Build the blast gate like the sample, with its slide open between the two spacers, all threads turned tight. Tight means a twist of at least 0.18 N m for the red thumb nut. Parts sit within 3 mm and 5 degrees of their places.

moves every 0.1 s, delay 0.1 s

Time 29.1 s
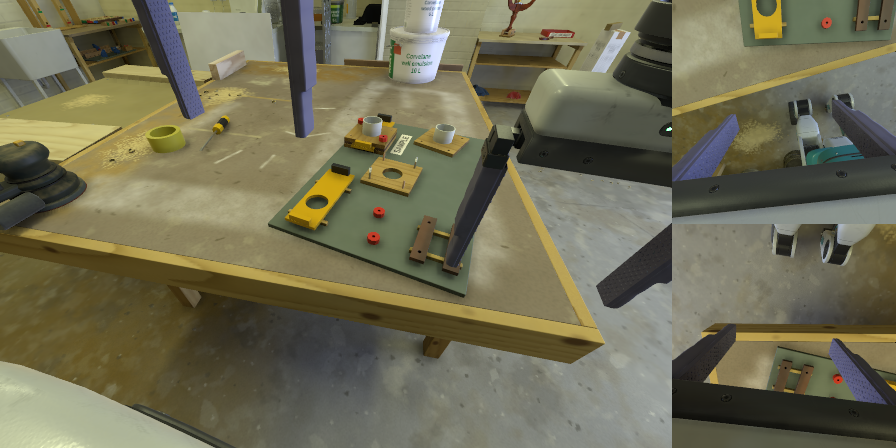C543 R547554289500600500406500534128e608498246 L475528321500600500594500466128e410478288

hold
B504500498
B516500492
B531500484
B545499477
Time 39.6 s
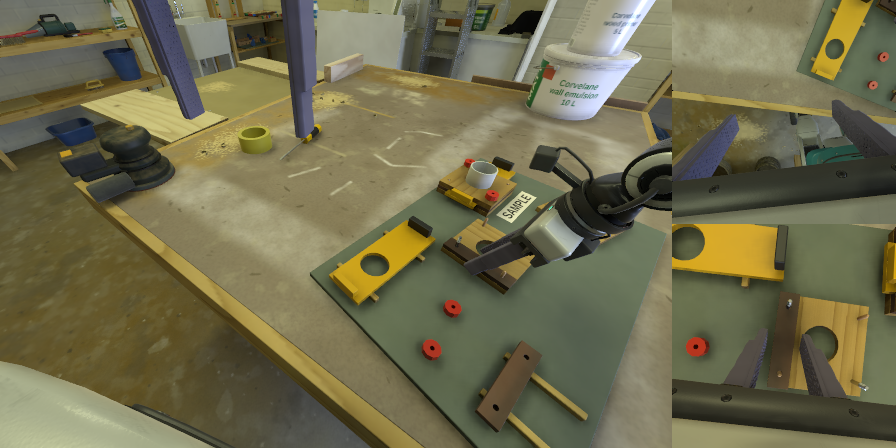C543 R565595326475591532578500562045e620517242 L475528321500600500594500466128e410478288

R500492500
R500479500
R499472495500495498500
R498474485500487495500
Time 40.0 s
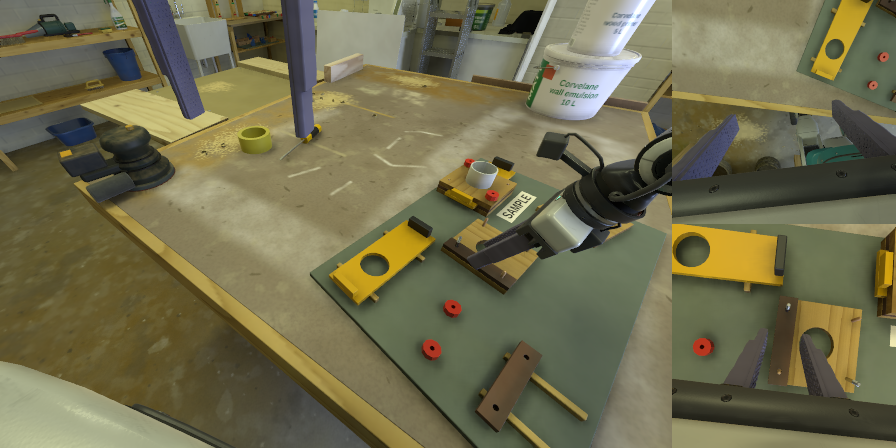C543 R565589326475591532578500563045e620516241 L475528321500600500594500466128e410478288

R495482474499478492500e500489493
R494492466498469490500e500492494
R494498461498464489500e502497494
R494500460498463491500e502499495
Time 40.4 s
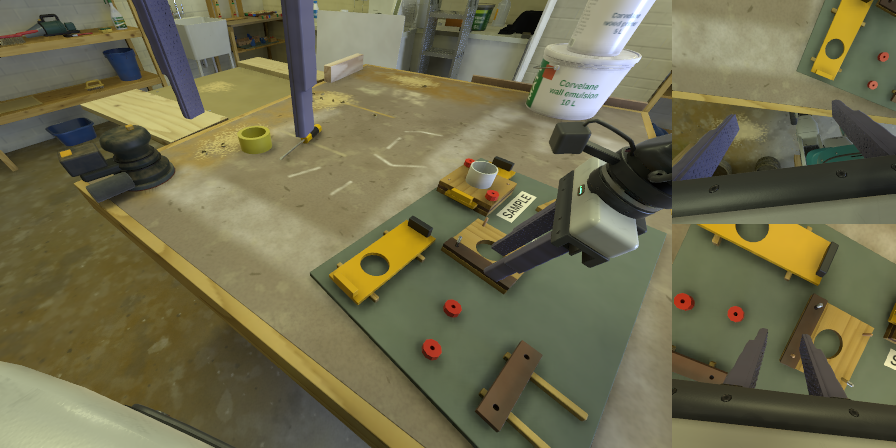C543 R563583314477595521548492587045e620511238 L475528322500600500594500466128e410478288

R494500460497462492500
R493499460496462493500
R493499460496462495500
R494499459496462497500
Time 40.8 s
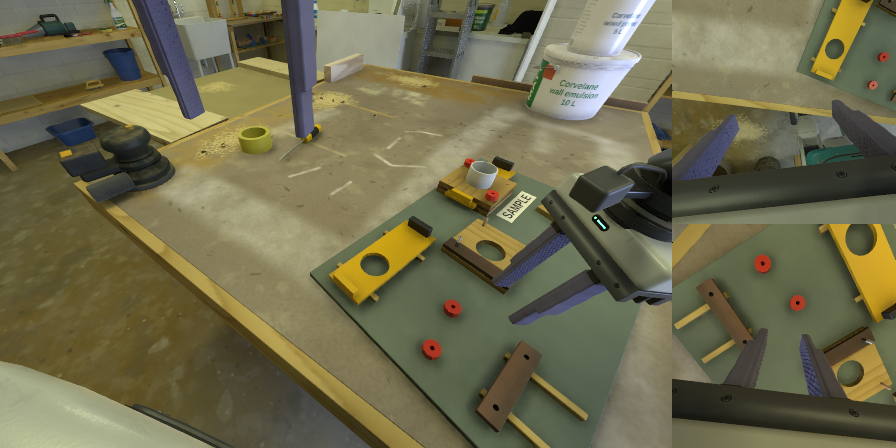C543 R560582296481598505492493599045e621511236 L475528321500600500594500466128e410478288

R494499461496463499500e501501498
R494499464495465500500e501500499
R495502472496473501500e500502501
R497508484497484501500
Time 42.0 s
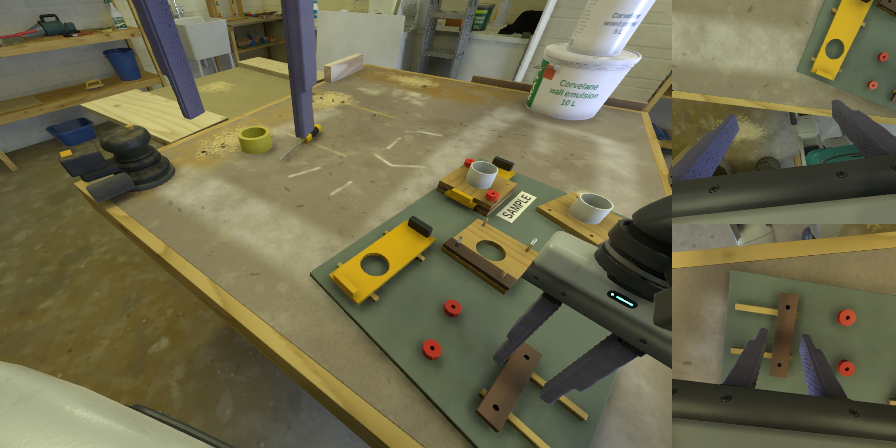C543 R557590277484598486435501576045e622515236 L475528321500600500594500466128e410478288

R500516500
R500514500
R500508500
R500502500
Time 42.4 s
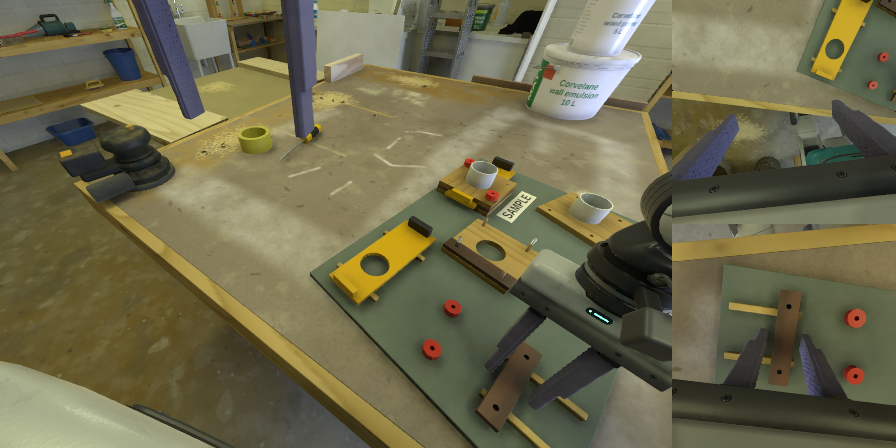C543 R557596277484598486435500576045e623518237 L475528321500600500594500466128e410478288

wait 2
R500500500500500500460
R500500500500500500460
R500500500500500500460
hold
R500500500500500500463
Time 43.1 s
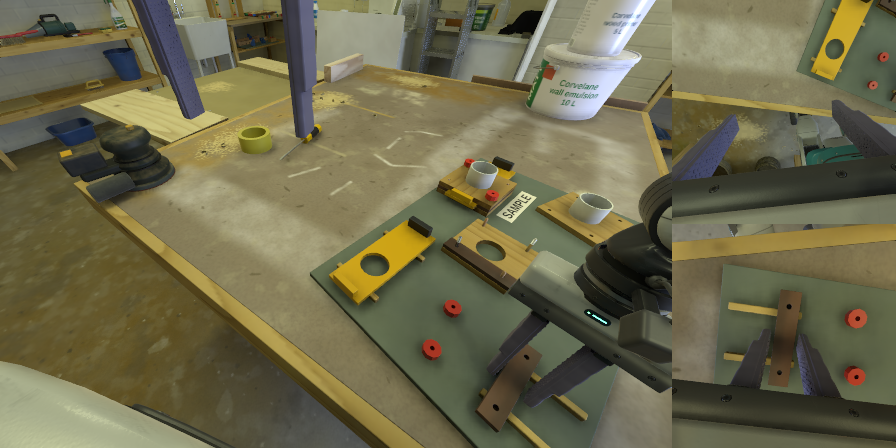C543 R557596277484598486435500576036e623519237 L475528321500600500594500466128e410478288

hold
R500494500
R500483500
R501473504500502500500e499488496
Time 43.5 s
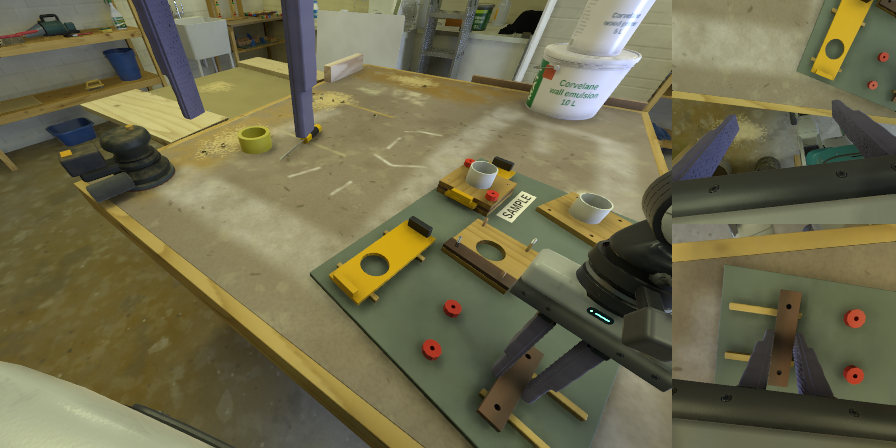C543 R557594277484598486435500576027e623518237 L475528321500600500594500466128e410478288

R504468509500506500500e498484495
R509473523500516500500e497487498
R517486543500530500500e496494504
R522497556500539500500e495498509
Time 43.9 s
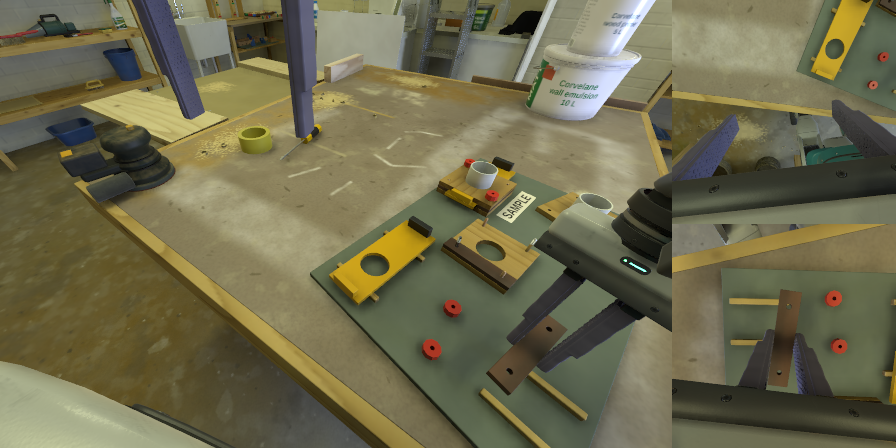C543 R560582284482598489450500587027e622513235 L475528322500600500594500466128e410478289

R524500560500542500500e493499513
R525500560501542500500e491498516
R525500560501542499500
R526501561501542499500
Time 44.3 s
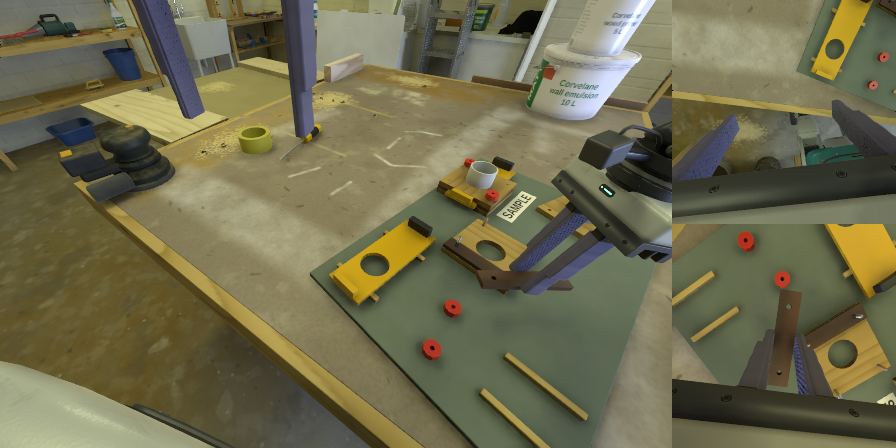C543 R571582310478598501510501599027e619512241 L475528321500600500594500466128e410479288

R526501561501542499500
R525500557501540499500
R522501550501536499500
R516504536501526499500
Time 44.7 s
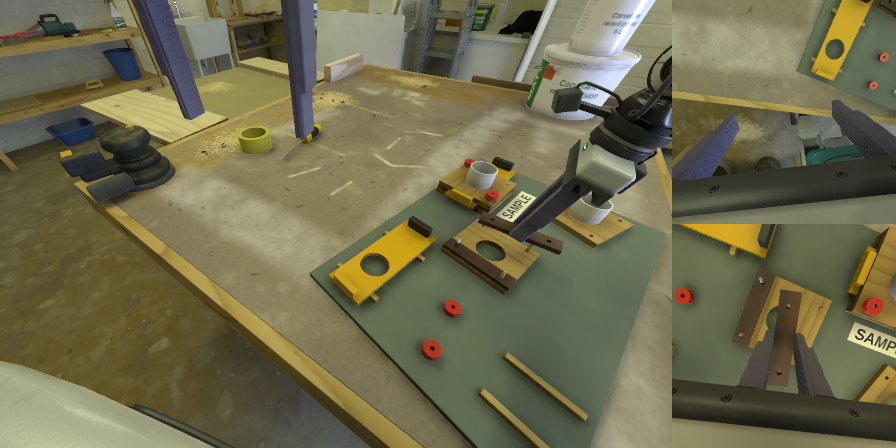C543 R582582335483598512565502576027e611512252 L475528321500600500594500466128e410478288

R509509519501514499500e491502510
R504510507e497501503
R501505502501501500500
hold
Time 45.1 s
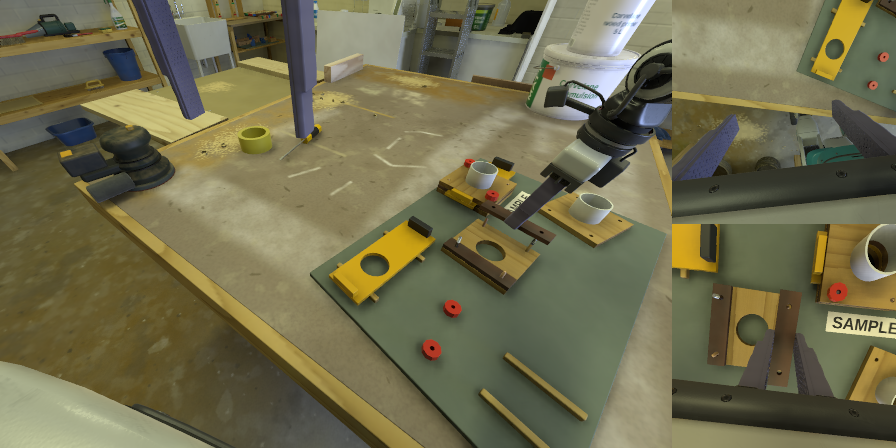C543 R585585343487598516578500562027e606514258 L475528322500600500594500466128e410478288

hold
R500503500
R500506500
R500507500
R500507499
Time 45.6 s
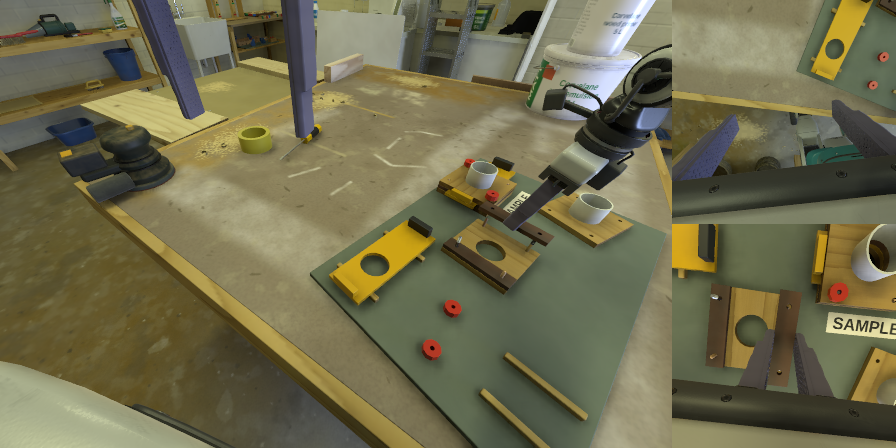C543 R585586343487598516579500562027e607514258 L475528321500600500594500466128e410478288

R500509499
R500511500
R500512500
R500512500
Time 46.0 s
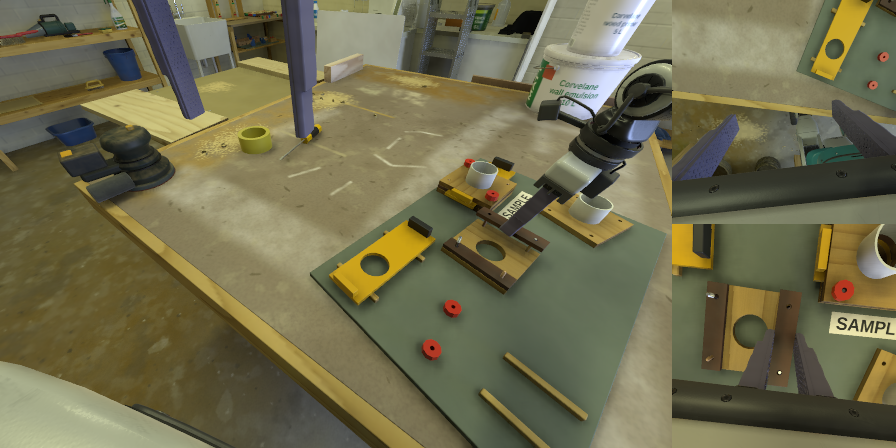C543 R585589343487598516578500562027e607516258 L475528322500600500594500466128e410478288

R500512500
R500511500
R500507500
hold
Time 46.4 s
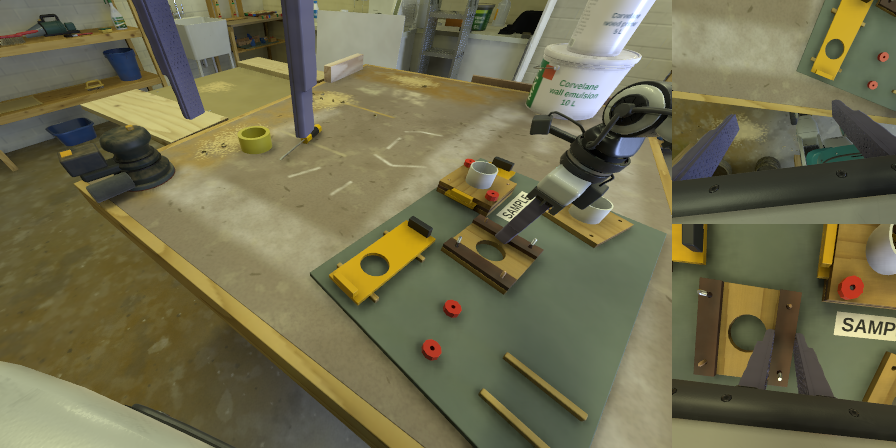C543 R585595343487598516578500562027e607518258 L475528321500600500594500466128e410478288

hold
R500500500500500500515
hold
hold
hold
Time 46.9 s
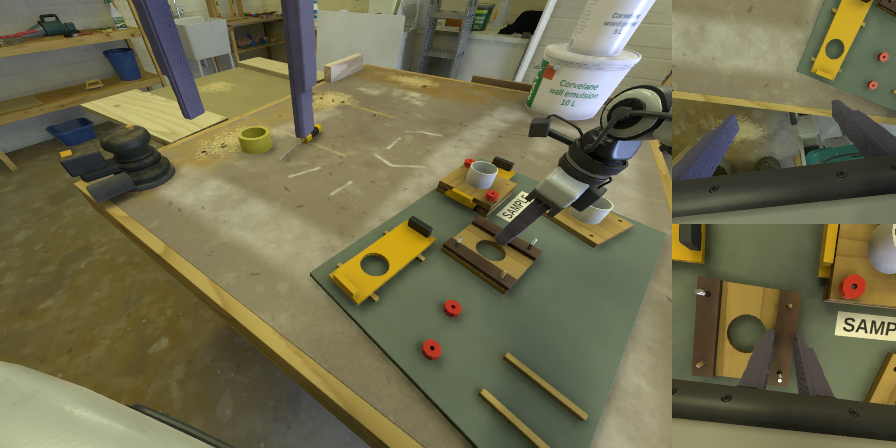C543 R585596343487598516578500562027e607519259 L475528321500600500594500466128e410478288

hold
hold
R500493501
R500481501
R493472501
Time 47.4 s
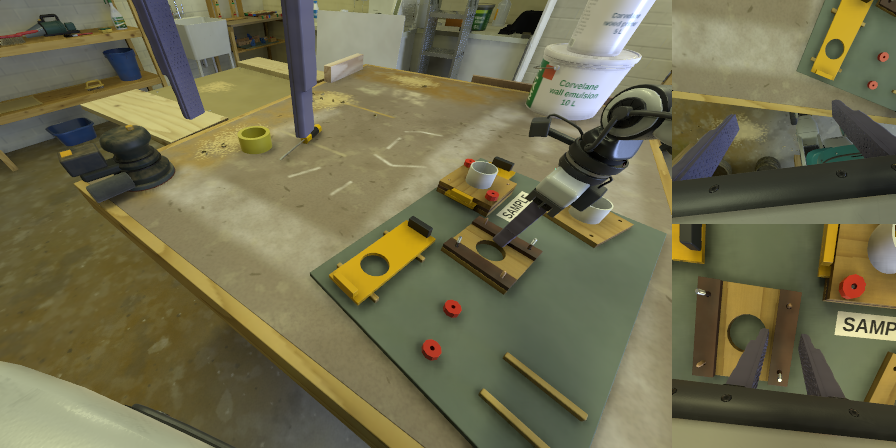C543 R585595343487598516578500562042e607518258 L475528321500600500594500466128e410478288

R482471501498499498500
R468478502496499497500
R453488505495499496500
R445494506494499495500e456491528
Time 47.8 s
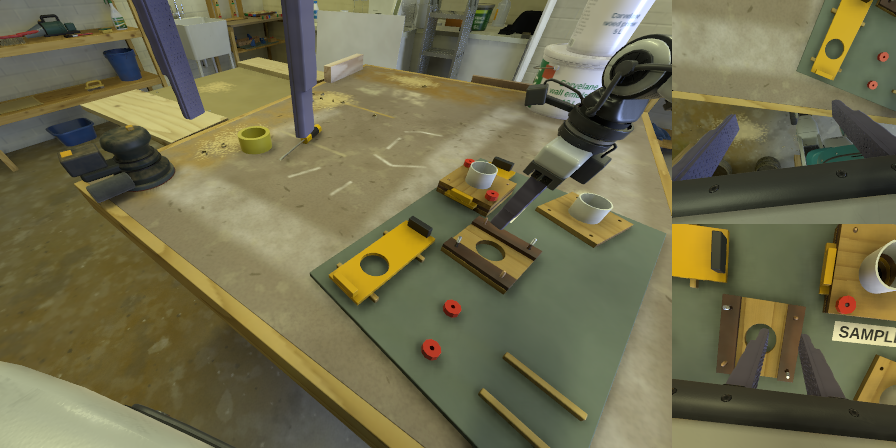C543 R578583343489598514578500563042e602513261 L475528321500600500594500466128e410478288

R442496506493498494500
R445497505494498494500
R449498504495498496500
R461501504496499497500
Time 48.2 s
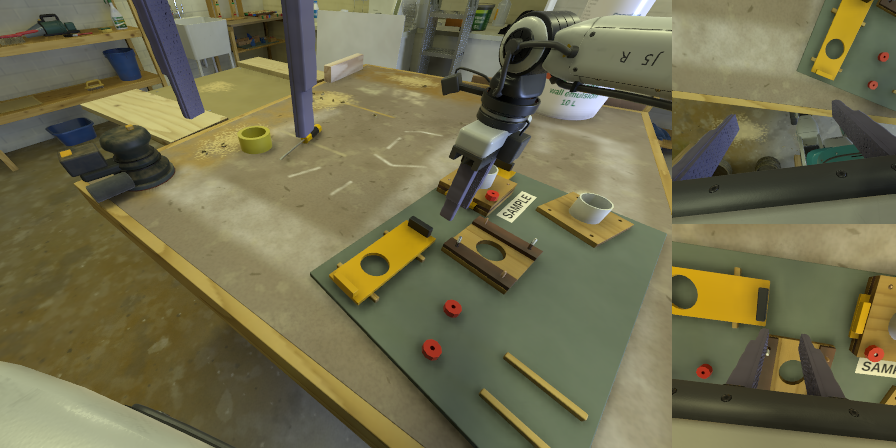C543 R556581346496600505577500564042e581510273 L475528321500600500594500466128e410478288

R478507502
R492509501
R499505500500500500500
hold
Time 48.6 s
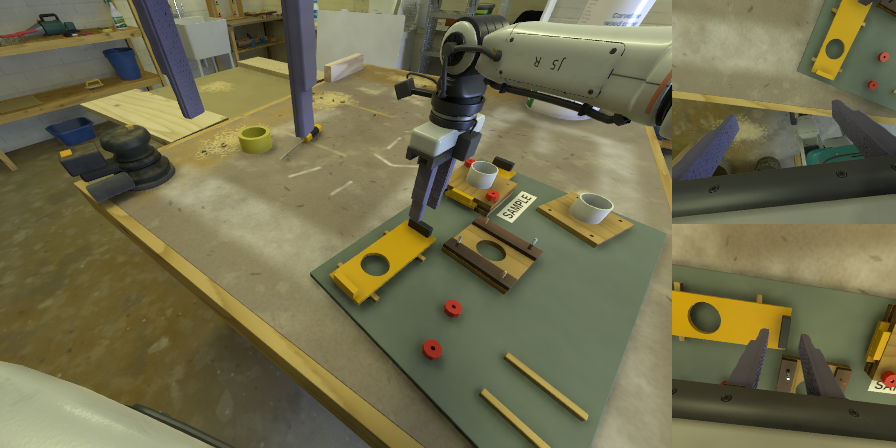C543 R542583347500600500576500565042e570513277 L475528321500600500594500466128e410478288

hold
R501508500500500500496
R502517499
R502519499
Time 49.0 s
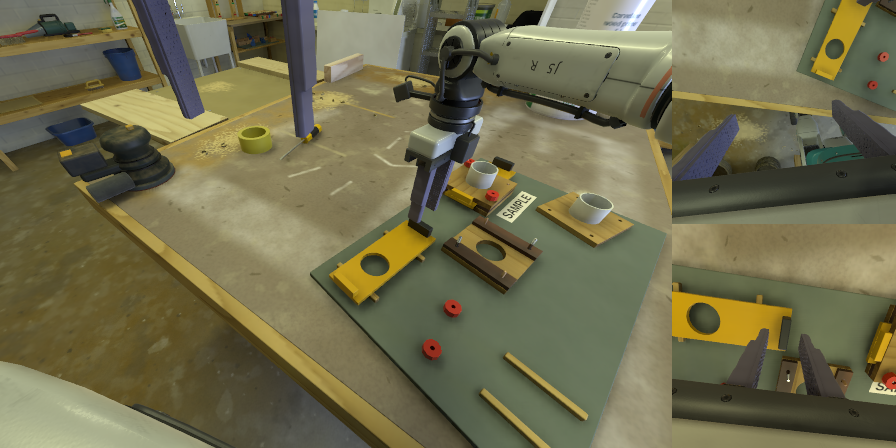C543 R542585347500600500576500565042e570514277 L475528322500600500594500466128e410478288

R501517500
R500516500
R500514500
R500509500
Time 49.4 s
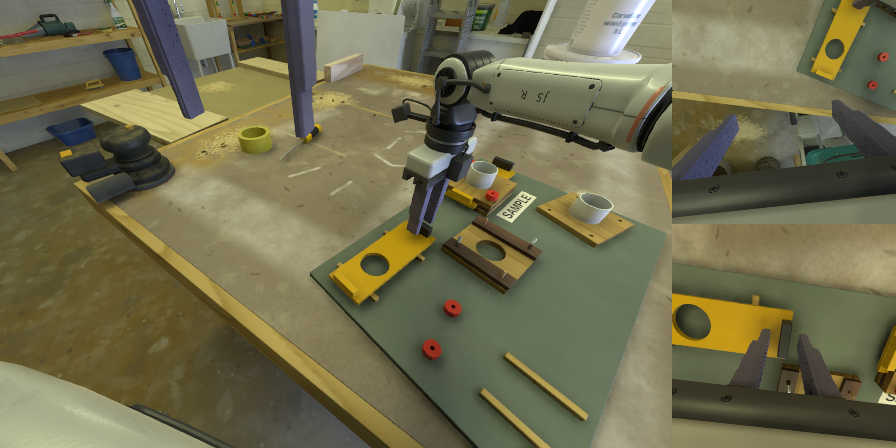C543 R542593347500600500576500565038e571517278 L475528321500600500594500466128e410478288

hold
hold
R500499500
R500499500500500500462
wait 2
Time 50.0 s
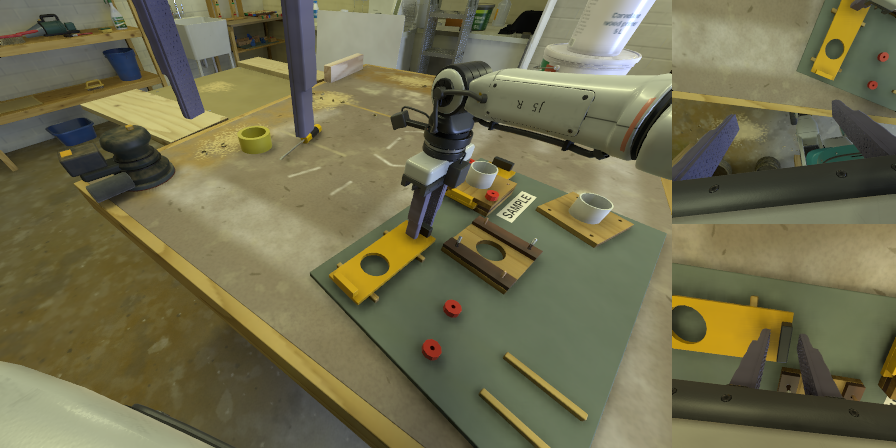C543 R542595347500600500576500565038e572518278 L475528321500600500594500466128e410478288

hold
hold
hold
hold
hold
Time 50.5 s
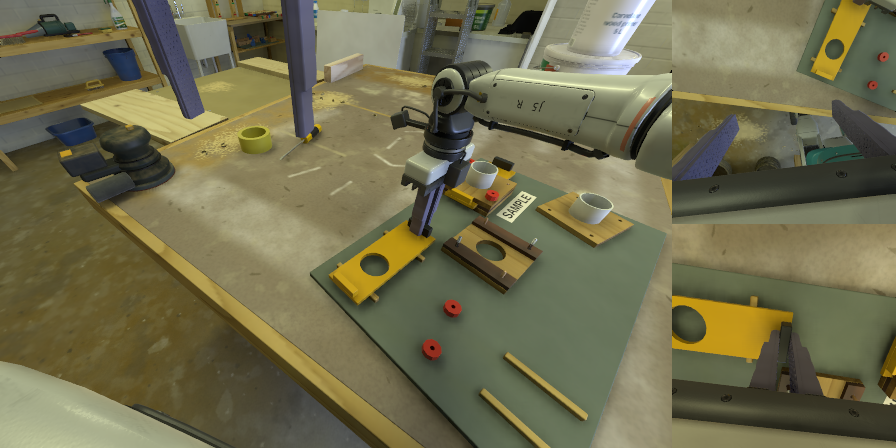C543 R542595347500600500576500565013e572518278 L475528321500600500594500466128e410478288

R500498500
R500489500
R500477500
R501465499
R504458497500503500500
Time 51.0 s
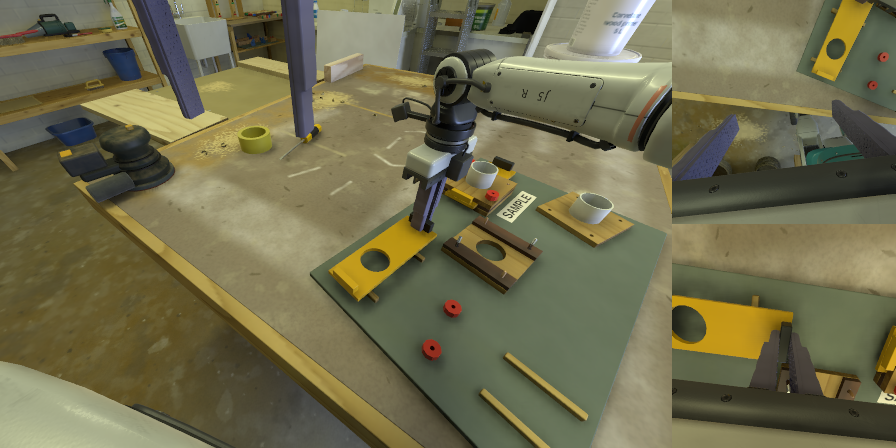C543 R542590347500600500576500565013e571516278 L475528321500600500594500466128e410478288

R513467490500512500500
R524481483500521501500e527478484
R532492478499527501500
R535497475499530501500
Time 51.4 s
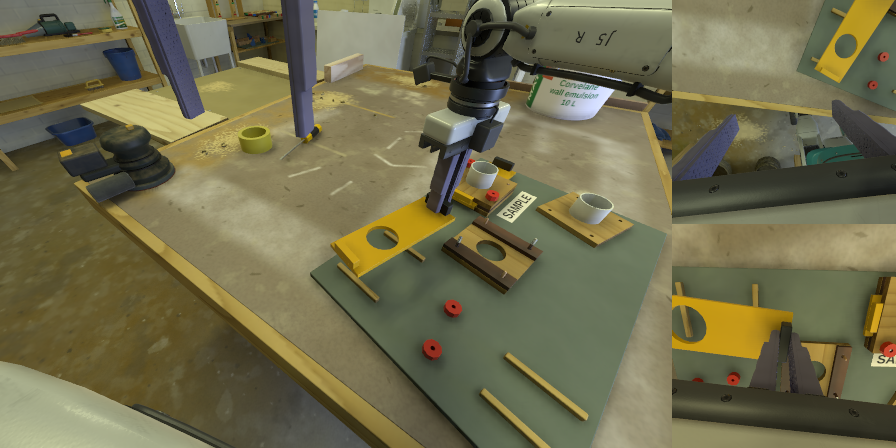C543 R548576343500600501586499551013e577507273 L475528322500600500594500466128e410478288

R535500474499531500500
R536500473499531500500
R536499474499531500500
R536499475499531501500
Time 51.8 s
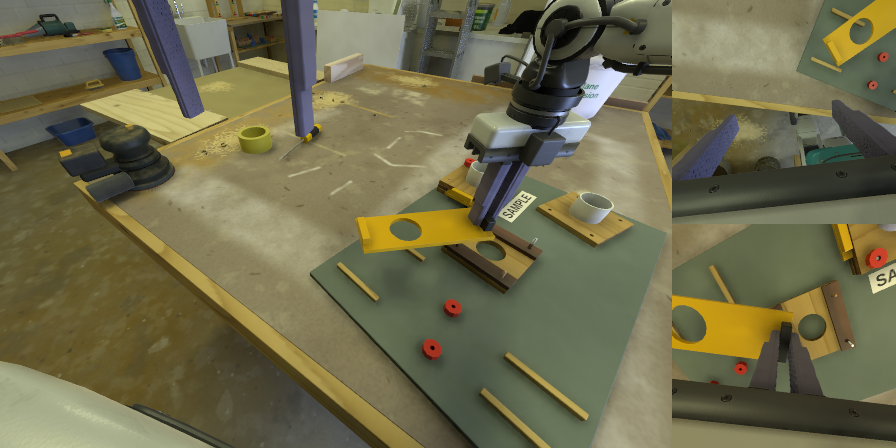C543 R564576331500600500600500507013e593500262 L475528321500600500594500466128e410478288

R535500475499531501500e524490473
R536500474499531500500e523492472
R536499474500531500500e527501472
R535500475499530500500e527507472
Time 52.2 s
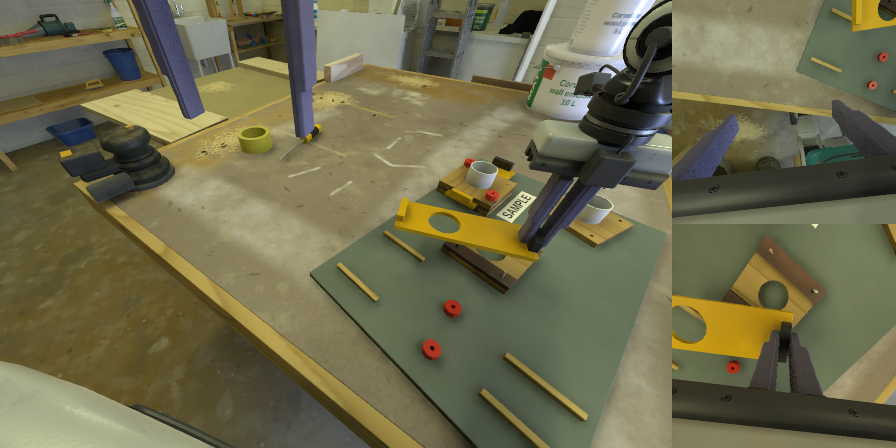C543 R579576320500600500592500460013e604497250 L475528321500600500594500466128e410478288

R530502478499527501500e523509476
R524505482500522500500e518509480
R516508489500514500500
R508510494500507500500
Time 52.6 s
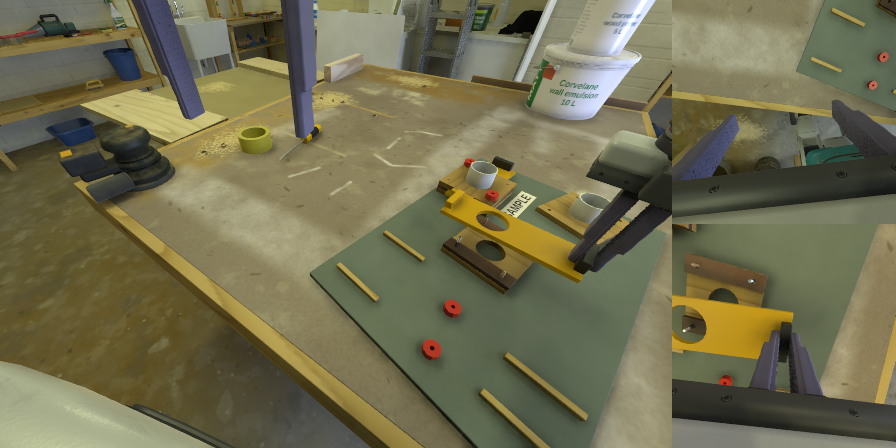C543 R593577310500600500568500427013e614500239 L475528322500600500594500466128e410478288

R504512497500503500500
R502513499500502500500
R501515500e505510501
R501516500e507514501
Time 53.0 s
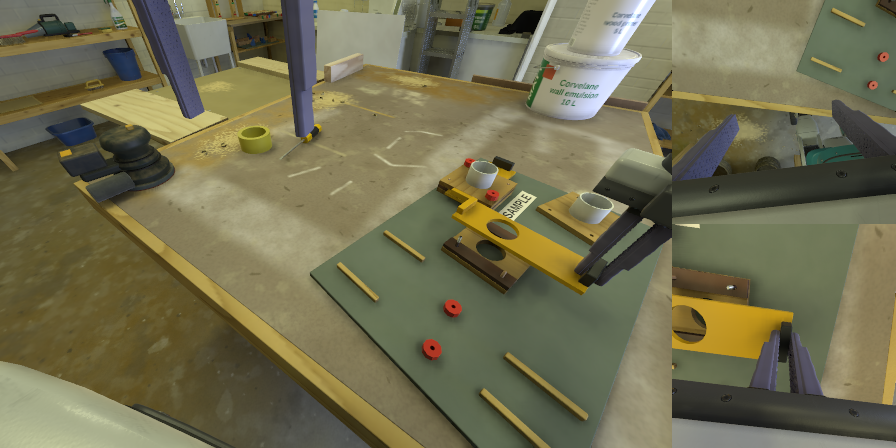C543 R595581309500600500563500422013e616502238 L475528321500600500594500466128e410478288

R500516500e506514501
R500515500e503508501
R500509500
hold
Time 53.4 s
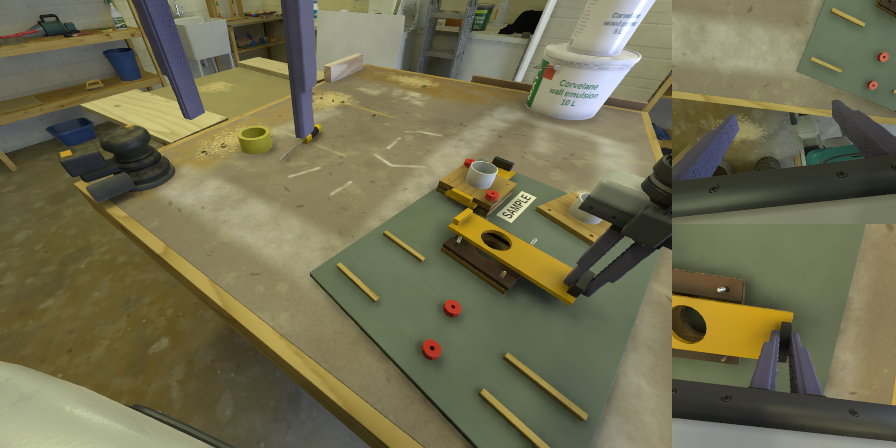C543 R596589309500600499562500422013e618508239 L475528321500600500594500466128e410478288

R499500500
hold
R500500500
R500502500
R500504500501501500500
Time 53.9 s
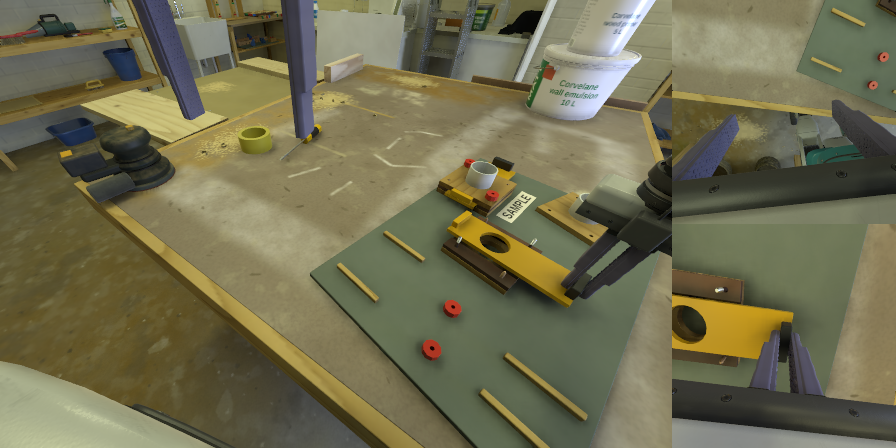C543 R595591309500600500562500422013e618508239 L475528321500600500594500466128e410479288

R500505500
R500505500
R501506500
R501507499
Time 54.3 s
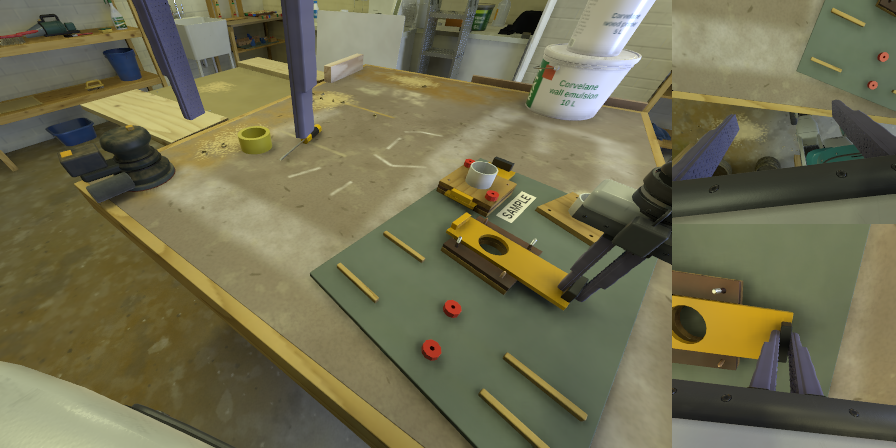C543 R595593309500600500562500421013e619509239 L475528322500600500594500466128e410479288

hold
hold
hold
R500500501500500500540
R500500501500500500540
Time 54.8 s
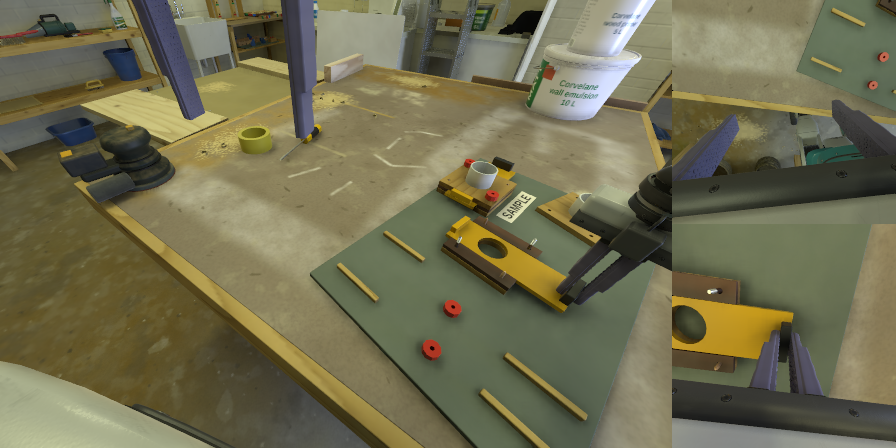C543 R596594308500600500562500421013e619509239 L475528321500600500594500466128e410479288

R500500500500500500540
R500500499500500500540
R500500499500500500540
R500500500500500500540
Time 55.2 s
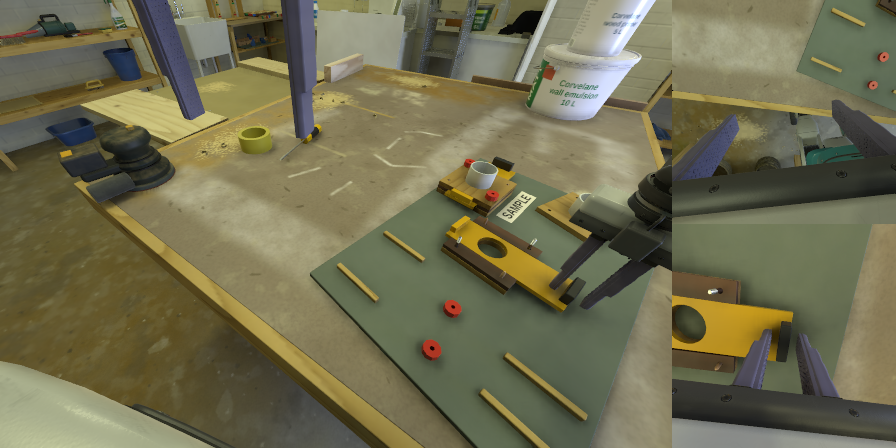C543 R596594308500600500562500421045e619509239 L475528321500600500594500466128e410479288

R500500500500500500528
hold
R500500500
hold
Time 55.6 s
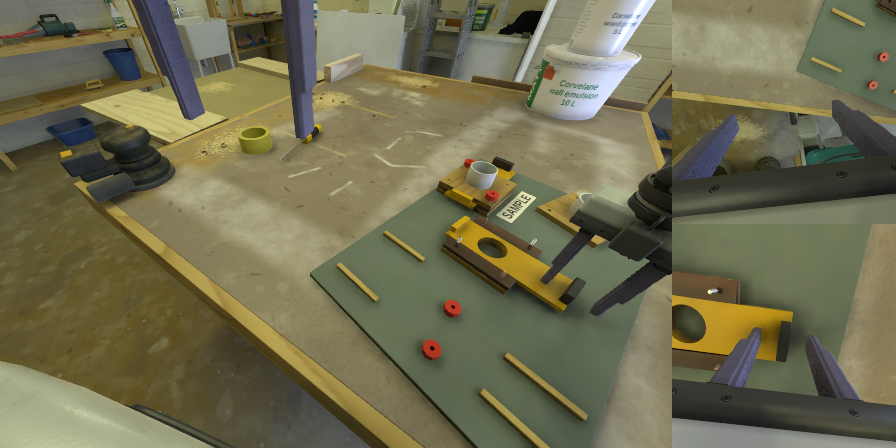C543 R596594308500600500562500421061e619509239 L475528321500600500594500466128e410479288

hold
hold
R500493500
R500479500
R505471507503497500500
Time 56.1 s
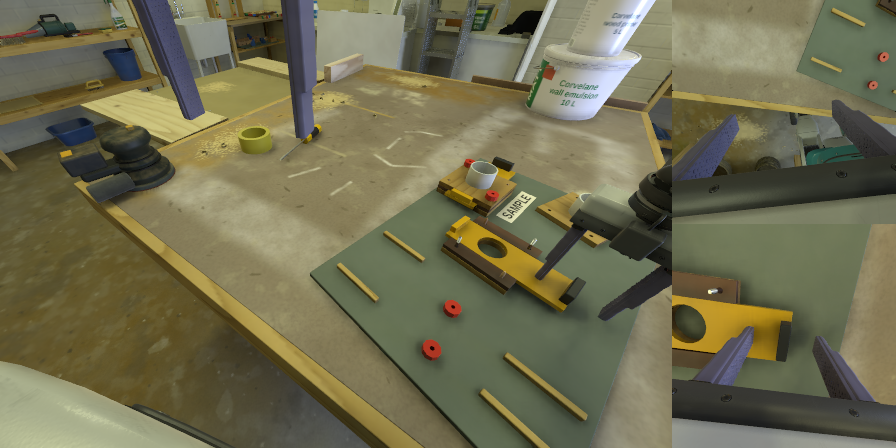C543 R596593308500600500562500421081e619509239 L475528321500600500594500466128e410479288

R515472519506491500500
R527480533509485498500
R536490545513480497500
R541495552515478495500
